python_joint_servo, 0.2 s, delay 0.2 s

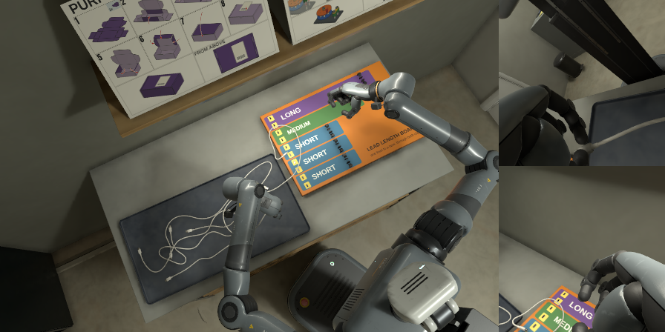R joints -22 71 35 120 88 -64 34, 489 -424 297, 10 49 -87, 98 -19 0, 13, tips 17 26 108, 26 67 109, 6 44 75, -13 40 67. L joints 64 25 -58 82 105 -95 -106, 485 -53 133, 5 -21 -98, 98 20 1, 0, tips 17 -34 108, 25 -55 109, 6 -45 64, -14 -43 56. Torso joints 710. Base. Camera 327 151 1508, 22 -19 -96, -78 -62 -5
right.servo_j([-0.379, 1.230, 0.605, 2.101, 1.542, -1.112, 0.596])
right.gripper.move(0.013)
right.move_thumb(0.017, 0.026, 0.108)
right.move_index(0.026, 0.067, 0.109)
right.move_middle(0.006, 0.044, 0.075)
right.move_ring(-0.013, 0.040, 0.067)
left.servo_j([1.115, 0.435, -1.007, 1.437, 1.834, -1.652, -1.856])
left.gripper.move(0.000)
left.move_thumb(0.017, -0.034, 0.108)
left.move_index(0.025, -0.055, 0.109)
left.move_middle(0.006, -0.045, 0.064)
left.move_ring(-0.014, -0.043, 0.056)
torso.move(0.710)
base.move(0.000, 0.000, 0.000)

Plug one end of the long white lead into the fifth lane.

right.servo_j([-0.379, 1.230, 0.605, 2.099, 1.544, -1.112, 0.593])
right.move_index(0.025, 0.066, 0.109)
left.servo_j([0.967, 0.733, -0.774, 1.899, 1.805, -1.374, -1.599])
left.move_thumb(0.020, -0.043, 0.103)
left.move_index(0.025, -0.048, 0.105)
left.move_ring(-0.013, -0.043, 0.056)
base.move(0.000, 0.000, 0.001)
